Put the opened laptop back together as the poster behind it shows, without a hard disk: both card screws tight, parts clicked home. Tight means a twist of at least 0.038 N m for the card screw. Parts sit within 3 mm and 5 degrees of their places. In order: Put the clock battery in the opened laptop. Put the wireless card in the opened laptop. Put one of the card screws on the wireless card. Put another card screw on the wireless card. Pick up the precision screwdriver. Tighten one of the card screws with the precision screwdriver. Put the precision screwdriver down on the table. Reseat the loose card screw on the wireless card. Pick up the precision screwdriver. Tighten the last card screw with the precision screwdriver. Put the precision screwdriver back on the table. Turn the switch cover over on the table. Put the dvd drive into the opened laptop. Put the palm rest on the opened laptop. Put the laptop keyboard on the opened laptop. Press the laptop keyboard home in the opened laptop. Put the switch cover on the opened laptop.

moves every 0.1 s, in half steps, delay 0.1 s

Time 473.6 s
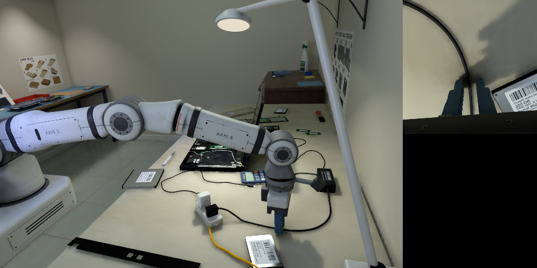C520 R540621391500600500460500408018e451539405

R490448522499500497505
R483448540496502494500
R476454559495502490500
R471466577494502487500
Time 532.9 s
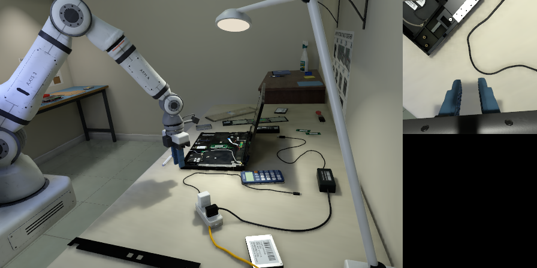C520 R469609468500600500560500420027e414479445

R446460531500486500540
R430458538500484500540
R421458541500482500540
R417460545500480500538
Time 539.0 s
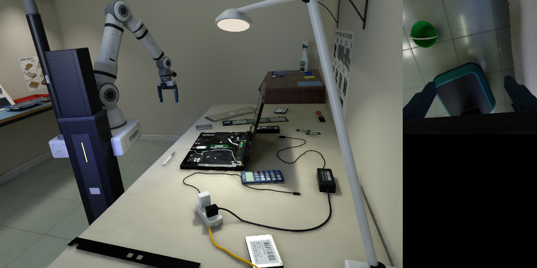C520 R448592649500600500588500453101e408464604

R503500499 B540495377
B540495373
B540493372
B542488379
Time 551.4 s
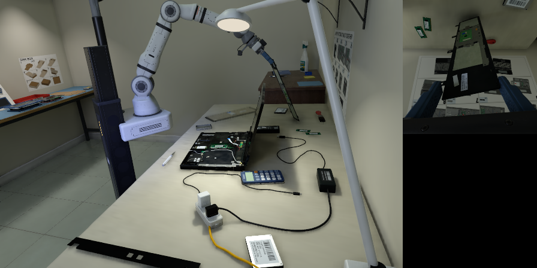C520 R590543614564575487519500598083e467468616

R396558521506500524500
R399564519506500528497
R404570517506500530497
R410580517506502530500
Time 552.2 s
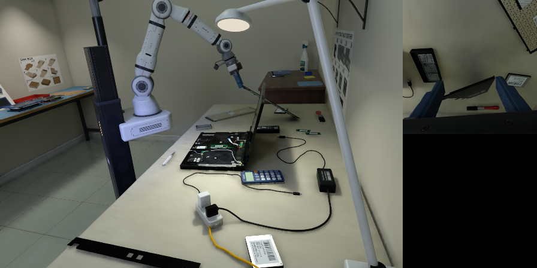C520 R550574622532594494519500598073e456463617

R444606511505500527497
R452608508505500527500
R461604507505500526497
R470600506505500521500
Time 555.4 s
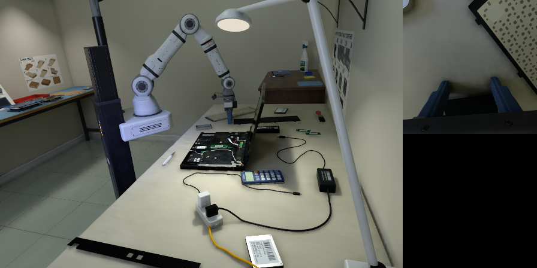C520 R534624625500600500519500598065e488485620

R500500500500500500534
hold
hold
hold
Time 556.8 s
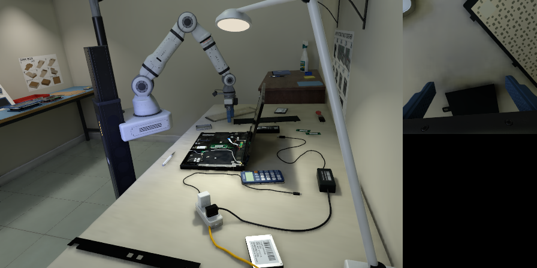C520 R536619624500600500529500596103e485482619

R533480493500564500500
R533486493500568500500
R533488493500570500500
R533490493500570500500
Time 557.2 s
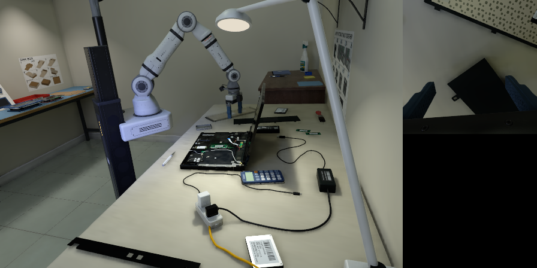C520 R543614623500600500573500569103e486483618

R534490494500570500500
R534492494500570500500
R534492494500572500500
R534492494500574500500
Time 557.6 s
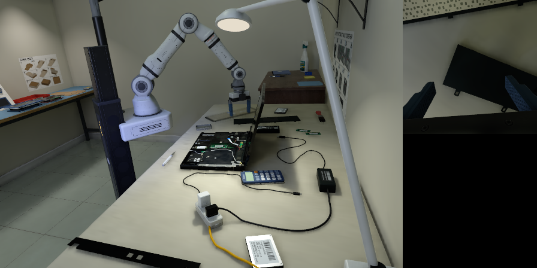C520 R550612622500600500596500529103e488484617

R537492493500576500500
R537494493500576500500
R537496493500576500500
R537494493501576498500
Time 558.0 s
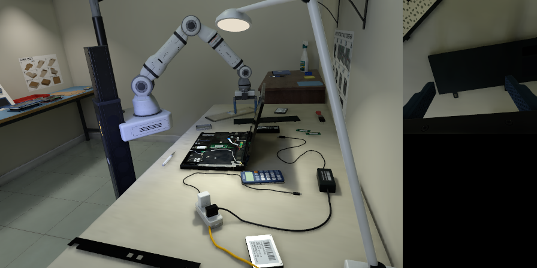C520 R558610620500600500595500467103e492488616

R537496493501574498500
R536496494500574500500
R534496494500572500500
R534496494500572500500
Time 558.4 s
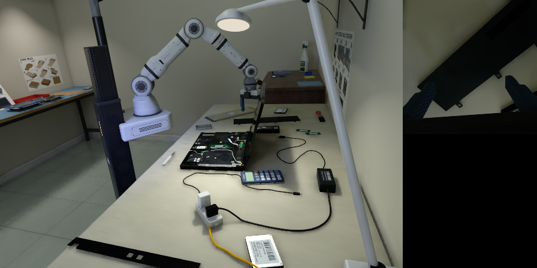C520 R565610619500600500568500427103e494491616

R534496494500572500500
R536498494500572500500
R537500493500570500500
R533500491500562500500
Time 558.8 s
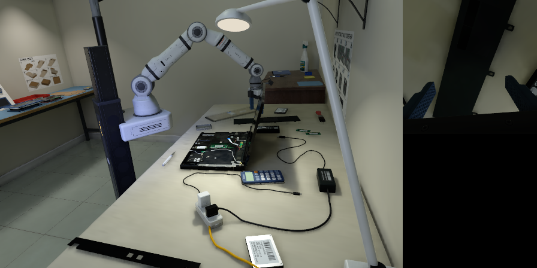C520 R574609617500600500515500401103e499497615

R530500494501550498500
R521500495500532500500
R514500497500516500500
R507502498500506500500
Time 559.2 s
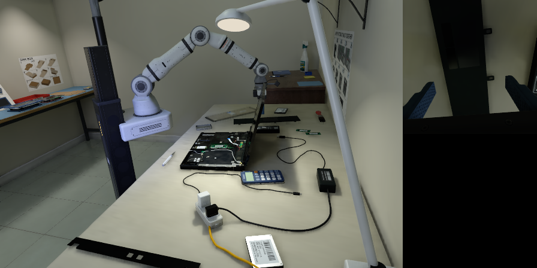C520 R579609616500600500483500402103e501501614

hold
hold
R502506501
R507514503500496500503
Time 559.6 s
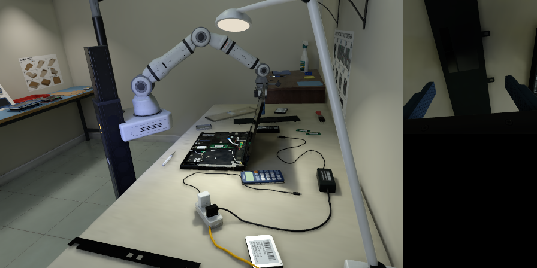C520 R580609616500600500481500402103e502502614

R517530506500494500500
R521542508500492500500
R519548507500492500496
R515544506501494498500
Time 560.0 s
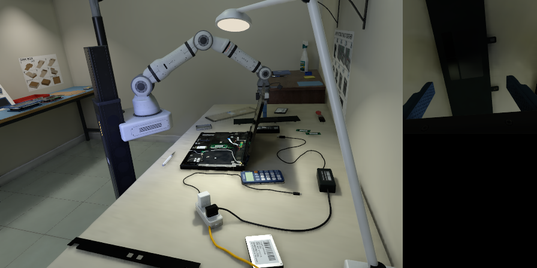C520 R583615617499600500485500401106e505507615

R509536504501496498500
R504528501
R500518500
R500510500
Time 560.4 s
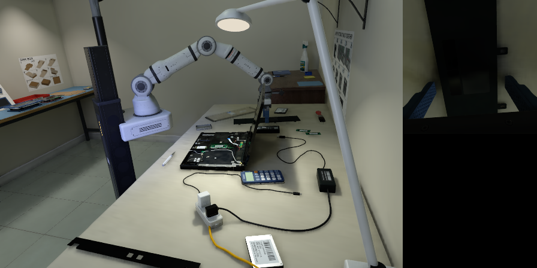C520 R585623618500600500488500401102e508513615

hold
hold
R500502500
R500500500500500500496
hold
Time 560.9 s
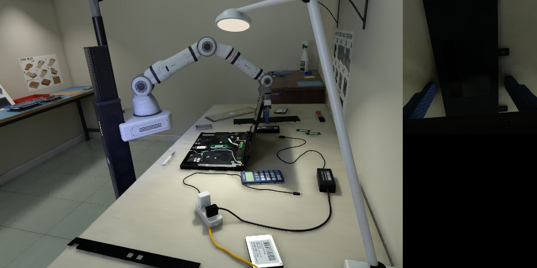C520 R585624618500600500488500401102e508514615

hold
R498500499500500500496
hold
R500500500500500500496
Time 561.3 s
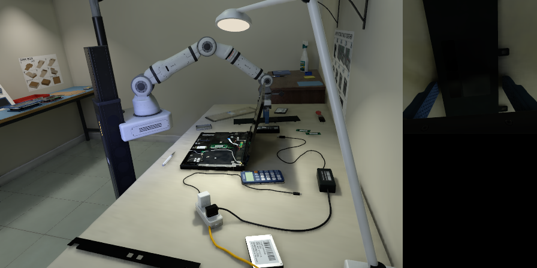C520 R585624618500600500488500401094e508514615

hold
R500500500500500500496
hold
R500500500500500500496
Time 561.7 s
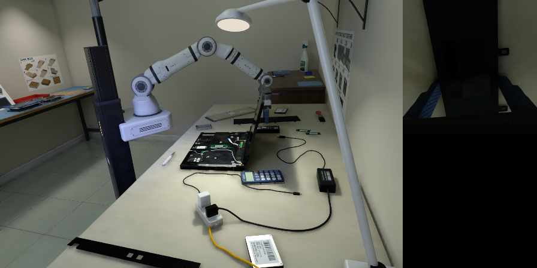C520 R585624618500600500488500401086e508514615

hold
R500500500500500500496
hold
R500500500500500500496
R500500500500500500505
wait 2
R500492500
R498484499
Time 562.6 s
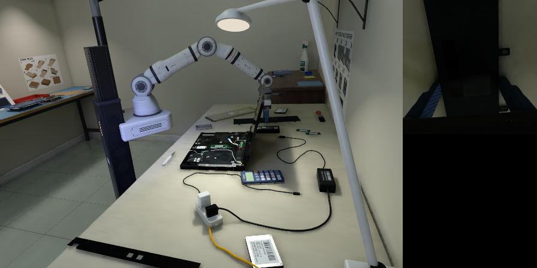C520 R585624618500600500488500401084e508513615

R490472492500498500500
R481462482500494500500
R465458468500486500500
R449460453500480500500
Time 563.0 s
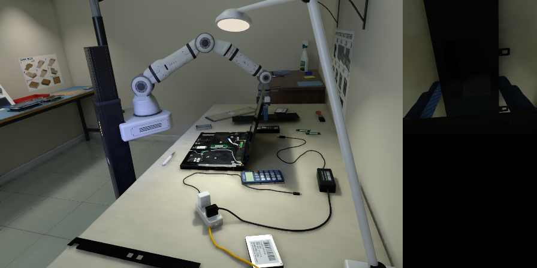C520 R582618615500600500492500400084e506509614

R438466443500474500500
R432472436500470500500
R429478433500466500500
R425482431499466502500
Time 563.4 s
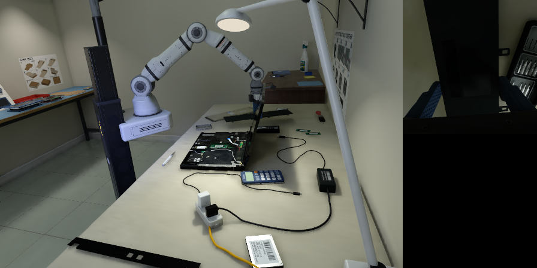C520 R567611601501600500516500401084e495493606

R424486429499466502500
R426490429498466499500
R427492432498466499500
R427492432499466502500
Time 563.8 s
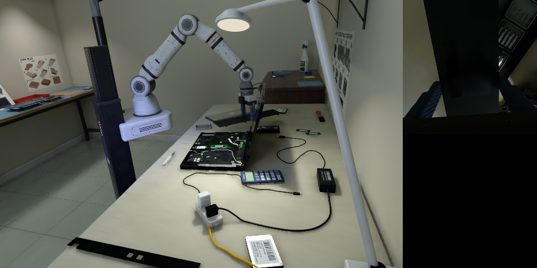C520 R553609588501600500537500407084e488486601

R427494432499466502500
R427496432500466500500
R427498432498466499500
R427500432498466499500
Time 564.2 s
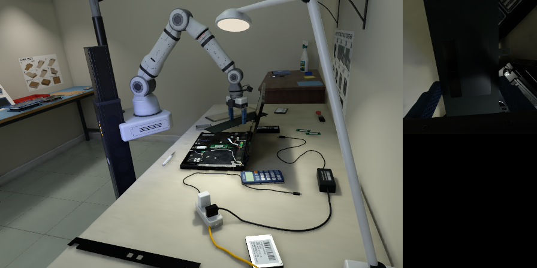C520 R537608574501600500560500420084e480480593

R427502432499466502500
R427500432499468502500
R425502431500468500500
R425504431498466499500
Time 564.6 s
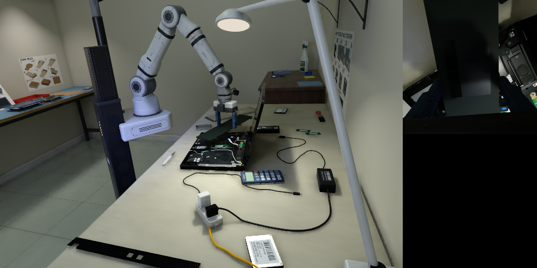C520 R519609557501600501580500439084e470476583

R425506431498466499500
R427506432499466502500
R427508432499468502500
R429510433498468499500
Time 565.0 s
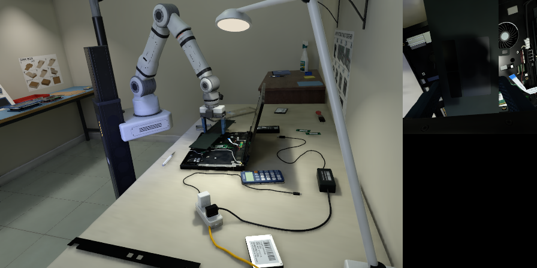C520 R506610544501600501591499459084e464475577

R433514439498472499500
R441514446499480502500
R457512460499488502500
R473508475500492500500
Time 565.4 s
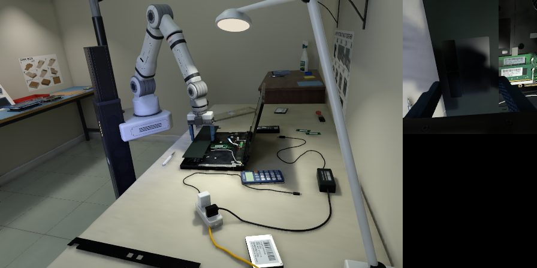C520 R491613531501600501597499477084e457476568

R487504489
hold
hold
R500498500
hold
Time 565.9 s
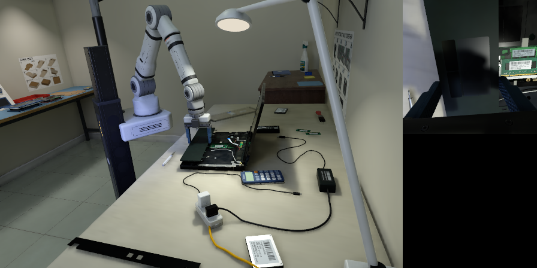C520 R490614530501600501598499478084e457476566

hold
R499504502
R501508503500502500500
R502514505500504500500
R502516507
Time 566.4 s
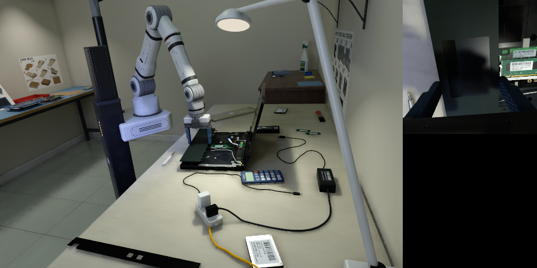C520 R490615530501600501597499477084e457477566

R500518506500502500500
R500514504
R499508502
R500504500
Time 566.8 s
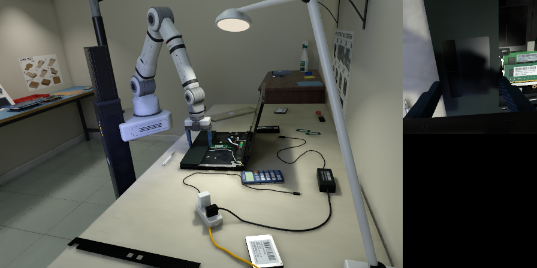C520 R490618531502600500597498476084e459479565

hold
hold
hold
R499500502501500503514
R499500502501500503512
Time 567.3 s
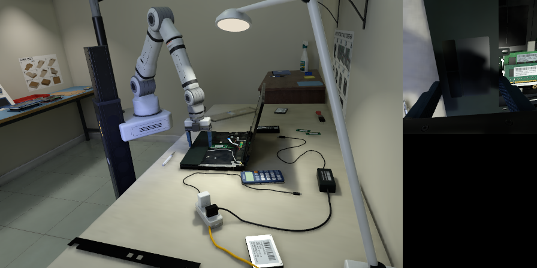C520 R490619531502600500597498476084e459479565

R500500500
R500500500500500500500
hold
R500500500
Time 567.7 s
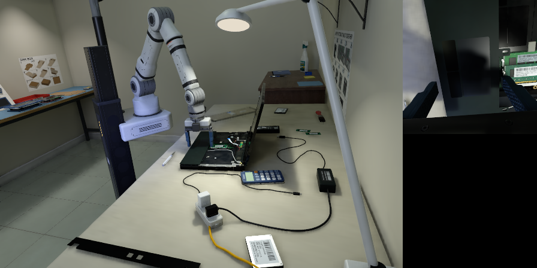C520 R490619531501600500597499476096e459479564

hold
R500498500
R500492500
R501484498
R499480491500500500460
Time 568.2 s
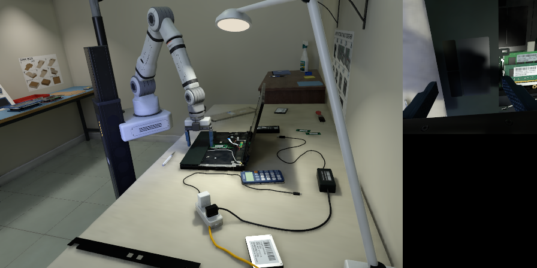C520 R490618531501600500597499476096e459479565

R498478478500500500460
R496482464500500500460
R493486457499500502460
R494490459499500502460
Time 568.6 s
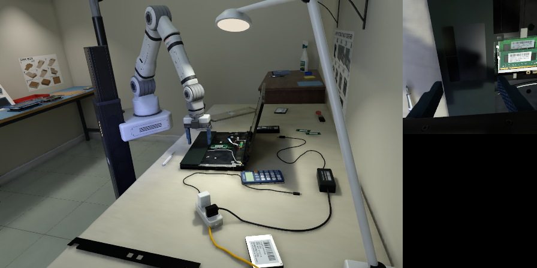C520 R489614526501600500597499476076e456477565

R497494469499500502460
R499496480500500500468
R499498491500500500500
hold
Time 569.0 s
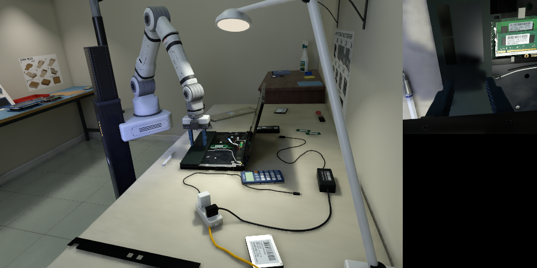C520 R489612520500600500597500476042e455478562

R500500500
hold
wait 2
R500506500
R500512500
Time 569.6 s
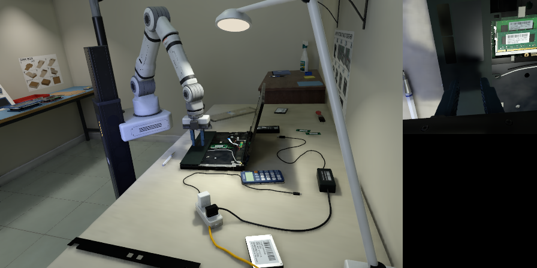C520 R489613520500600500597500476031e455478562

R500516500
R502518501
R502518501
R500514500
